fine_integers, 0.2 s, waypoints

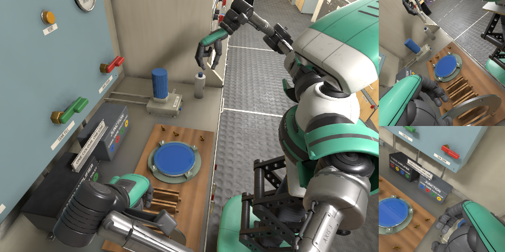R 417 -175 318, -6 24 -97, 97 26 0, 20, tips 15 29 125, 24 64 125, 6 64 126, -10 41 66, -22 39 59. L 467 392 244, 0 0 -100, -5 100 0, 26, tips 15 -26 124, 24 -67 125, 6 -68 125, -10 -40 66, -22 -39 59. Base. Camera 325 604 722, 14 -72 -68, -97 -23 4
41739,-17547,31803,-17918,-23282,-2235,1993,1506,2942,12455,2378,6440,12539,630,6429,12555,-1003,4051,6583,-2153,3926,5930,46676,39225,24357,-755,31398,-11,2597,1500,-2643,12449,2387,-6721,12543,597,-6759,12540,-994,-4020,6606,-2159,-3925,5933,0,0,0

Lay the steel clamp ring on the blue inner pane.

41740,-17547,31801,-17917,-23281,-2234,1980,1529,2910,12397,2382,6455,12543,680,6414,12477,-998,4056,6561,-2127,3928,5933,46735,39097,23122,-759,31552,-73,2592,1512,-2644,12486,2392,-6737,12547,595,-6774,12546,-938,-4035,6584,-2126,-3850,5945,0,7,1
